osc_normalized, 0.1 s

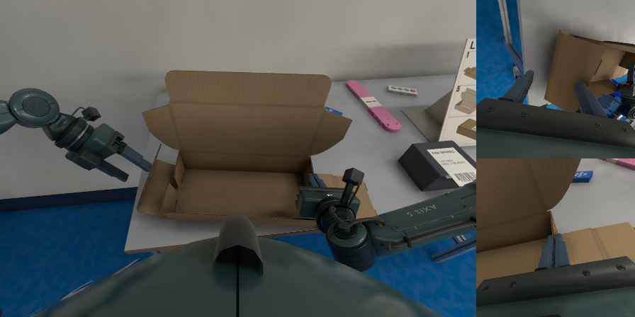R 409 -183 58, 90 -3 -43, -4 -100 -2, 2. L 412 246 88, -2 -53 -85, -3 -85 53, 75. Base. Head 0 50. Camera 105 0 498, 64 0 -77, 0 -100 0

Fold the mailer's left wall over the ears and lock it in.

[0.000, 0.000, 0.000, 0.000, 0.000, 0.000, 1.00, -0.001, -0.070, -0.012, -0.031, 0.006, -0.005, -0.36, 0.000, 0.000, 0.000, 0.000, 0.000]
